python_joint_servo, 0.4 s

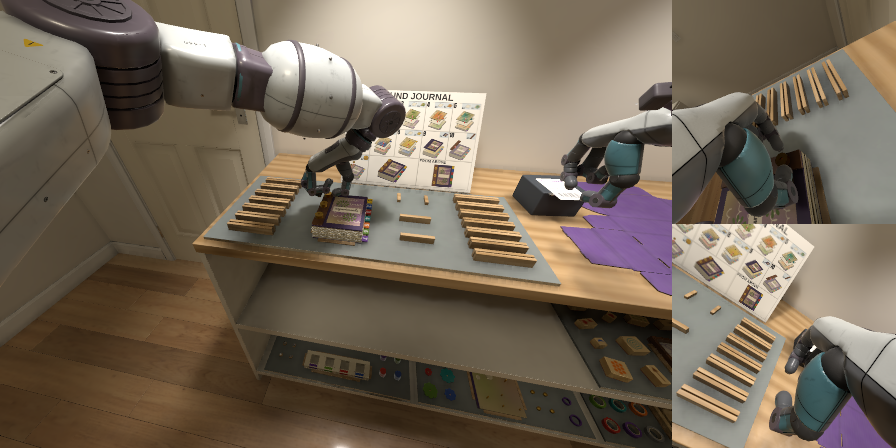R joints 152 70 -102 114 -104 71 -133, 741 -352 172, 0 0 -100, 100 -1 0, 16, tips 24 33 133, 26 84 136, 9 54 93. L joints 145 19 -118 77 97 -107 154, 837 146 56, 0 1 -100, 24 -97 0, 12, tips 24 -35 133, 26 -82 135, 9 -54 93. Torso joints 269. Base. Camera 266 16 411, 78 15 -61, 18 -98 0
right.servo_j([2.648, 1.217, -1.786, 1.982, -1.816, 1.232, -2.323])
right.gripper.move(0.016)
right.move_thumb(0.024, 0.033, 0.133)
right.move_index(0.026, 0.084, 0.136)
right.move_middle(0.009, 0.054, 0.093)
left.servo_j([2.536, 0.329, -2.065, 1.347, 1.689, -1.872, 2.693])
left.gripper.move(0.012)
left.move_thumb(0.024, -0.035, 0.133)
left.move_index(0.026, -0.082, 0.135)
left.move_middle(0.009, -0.054, 0.093)
torso.move(0.269)
base.move(0.000, 0.000, 0.000)

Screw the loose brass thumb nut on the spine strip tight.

left.servo_j([2.536, 0.332, -2.065, 1.351, 1.689, -1.872, 2.694])
left.gripper.move(0.008)
left.move_thumb(0.024, -0.039, 0.133)
left.move_index(0.026, -0.078, 0.135)
left.move_middle(0.009, -0.054, 0.092)
